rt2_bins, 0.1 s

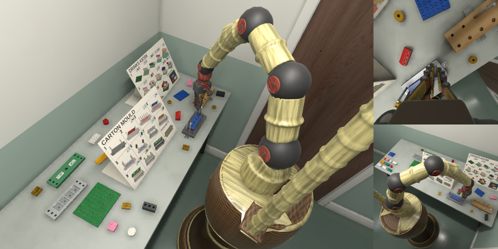R 507 -327 86, 0 -1 -100, -44 -90 1, 6. Base. Camera 99 542 993, 31 -58 -75, -81 -58 11

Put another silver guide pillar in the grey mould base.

0 128 128 126 128 128 128 255 128 128 128
